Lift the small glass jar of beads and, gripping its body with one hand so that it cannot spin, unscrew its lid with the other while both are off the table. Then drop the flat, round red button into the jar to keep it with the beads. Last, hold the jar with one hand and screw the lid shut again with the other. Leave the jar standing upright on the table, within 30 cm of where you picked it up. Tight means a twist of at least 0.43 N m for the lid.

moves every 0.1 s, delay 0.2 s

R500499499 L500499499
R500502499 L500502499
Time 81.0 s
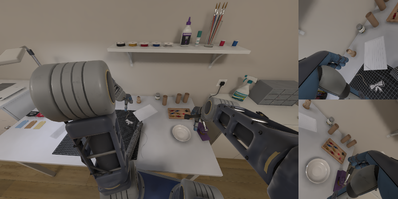C540 R559599329500600500522500598080t513490603i518589604m503590605r489590602e536524229 L465615376500600500479500402081t513510603i518411604m503411605r489410602e472522286

R500509499e500509500 L500509499e500509500
R500517499e500518500 L500517499e500518500
R500522499e500522500 L500522499e500522501
R500523499e500520501 L500523499e499521502
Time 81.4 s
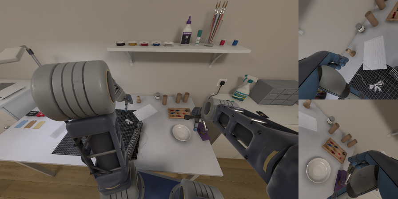C541 R557608329500600500521500598080t513490603i518589604m503590605r489590602e535532230 L463624376500600500479500402081t513510603i518411604m503411605r489410602e469530287

R499522499e500520501 L500522499e499520501
R499516499e500521498 L499516499e501520498
R500508499e499516497 L499507499e502514496
hold
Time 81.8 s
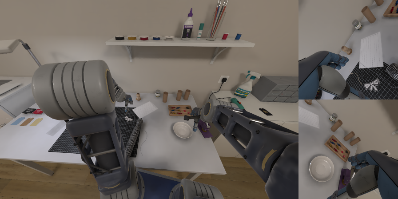C540 R555609332500600500521500598080t513490603i518589604m503590605r489590602e533533233 L461625378500600500479500402081t513510603i518411604m503411605r489410602e468531289

hold
hold
hold
L505504508501498501500t500497501i500503501m500504500r500504500
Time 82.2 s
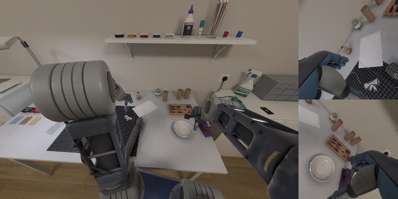C541 R555603328500600500524500597080t513490603i518589604m503590605r489590602e530528228 L462619376500600500477500403081t513510603i518411604m503411605r489410602e467526286

L511508519501497502500t500496501i500505501m500505500r500505500
L516511530502497501500t500495501m500505500r500505500
L519514538504497499500t500495500i500504500m500505500r500504500
L521516541505497497500t500488502i500506501r500503500
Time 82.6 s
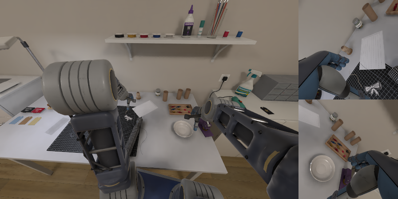C541 R555603328500600500524500597080t513490603i518589604m503590605r489590602e530528228 L466622384498600502480501402078t513506604i518416605m503415605r490415602e467528294

L521516542505496496500t500498500i500501500m500501500
L521516543506495493500m500501500
L521516542507495491500i500499499
L519515541507494489500
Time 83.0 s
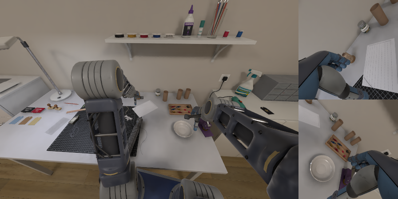C541 R555603327500600500524500597080t513490603i518589604m503590605r489590602e530528228 L477630403505599509486509401070t513501605i518419606m503418605r490417602e463535311

L519513540507494486500
L517512537507494485500
L515512533507493484500
L515512531506493484500
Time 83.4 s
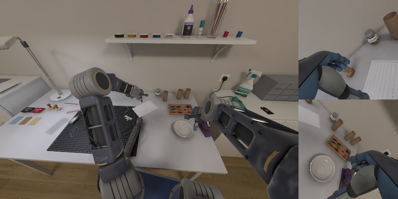C541 R555603327500600500524500597080t513490603i518589604m503590605r489590602e530528228 L486637421523596519498520402071t513503605i518419605m503419605r490418602e443551327

L514511529506494484500
L514511526505494484500
L512512524504494484500
L514512523504494483500
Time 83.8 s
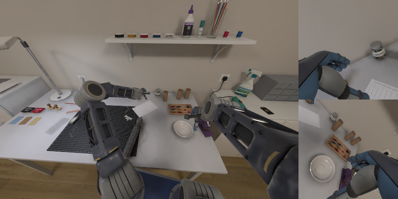C541 R555603327500600500524500597080t513490603i518589604m503590605r489590602e530528228 L492642434543586529514526404071t513503605i518419605m503419605r490418602e430572338

L513512522504493483500
L513511521504493484500
L513511520504494484500
L513512518503494483500e500558510
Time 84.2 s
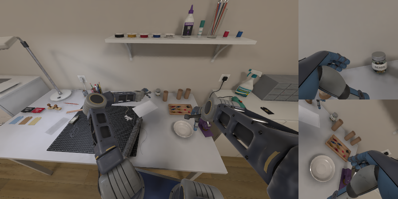C541 R555603327500600500524500597080t513490603i518589604m503590605r489590602e531528228 L499647445559571538530525408071t513503605i518419605m503419605r490418602e426595346

L513513518503493483500e505557509
L513513517503492484500e512553508
L514513516503492484500
L514513515503493484500
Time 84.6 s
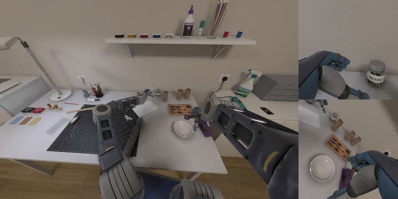C541 R555603327500600500524500597080t513490603i518589604m503590605r489590602e531529228 L505653453570553548545518413071t513503605i518419605m503419605r490418602e429619350

L513513514503492484500
L513514512502492484500e525538502
L513513511502492484500e526529502
L511510508502493487500e523520503
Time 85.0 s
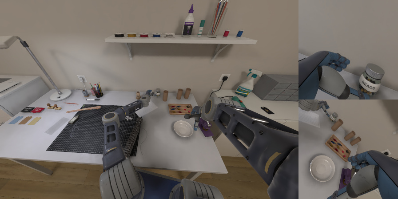C541 R555602327500600500524500597080t513490603i518589604m503590605r489590602e530528228 L511658460575533557558508419071t513503605i518419605m503419605r490418602e438637351

L508508505502495490500e516511502
L504503503e510505502
L502500501500499499500
hold
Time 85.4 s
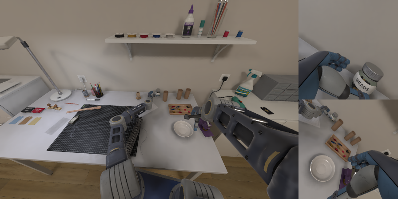C541 R555603327500600500524500597080t513490603i518589604m503590605r489590602e530528228 L515662463574521563565500424071t513503605i518419605m503419605r490418602e446643352

hold
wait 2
L499498498
L499497498
hold
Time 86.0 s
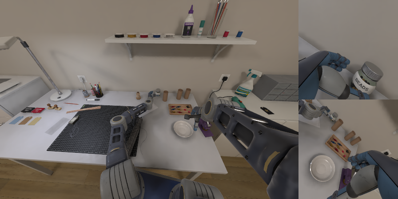C541 R555603327500600500524500597080t513490603i518589604m503590605r489590602e530528228 L515662463574521564565500424071t513503605i518419605m503419605r490418602e446643352

hold
hold
L507501505e511496505
L514504511e522493509
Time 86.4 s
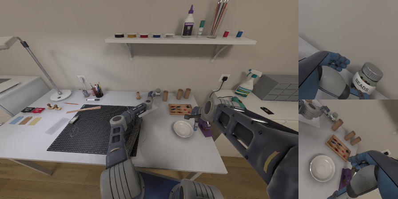C541 R555603327500600500524500597080t513490603i518589604m503590605r489590602e530528228 L515662463574521564565500424071t513503605i518419605m503419605r490418602e445643352

L517504515e529495509
L517504516t500499500i500502500r500503500e533499507
L518504516t500492501i500506501m500503500e537500506
L517505516t500496500i500506500m500505500r500504500
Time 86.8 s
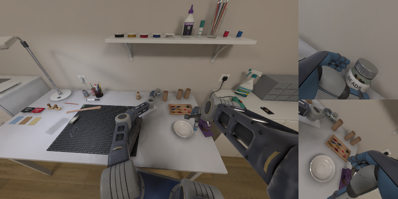C541 R555603327500600500524500597080t513490603i518589604m503590605r489590602e530528228 L522664469574521564565500424071t513502605i518419605m503419605r490418602e457640355

L515504513t500496500i500504500m500505500r500505500
L512502510t500496500i500503500m500502500
L506500505t501479499i500512500m500506500
Lt500495500i500503500m500502500
